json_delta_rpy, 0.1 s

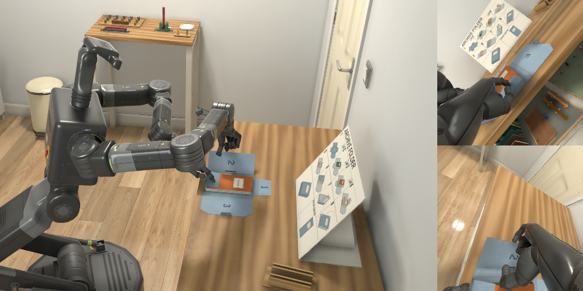R 582 -93 60, -16 -17 -97, 68 69 -24, 34, tips 15 13 110, 15 80 110, 6 43 74, -10 40 66, -22 39 60. L 468 -151 11, 29 -1 -96, -76 60 -24, 0, tips 33 -78 95, 29 -110 121, 5 -40 64, -10 -38 59, -22 -38 55. Base. Camera 10 -1590 1098, 29 80 -53, 95 -32 5

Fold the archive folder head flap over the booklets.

{"right": {"grip": 0.33}}
